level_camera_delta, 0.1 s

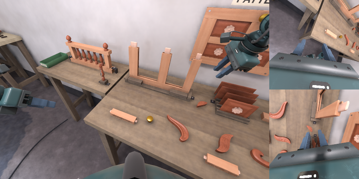R 345 269 407, -14 94 32, 8 -31 95, 27. L -321 326 279, 44 79 44, 90 -35 -26, 58. Base. Head 0 42. Camera 502, 0 67 74, 100 0 0

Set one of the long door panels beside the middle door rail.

R559508499486519516500 L500500500500500500500 B500500500 E500499
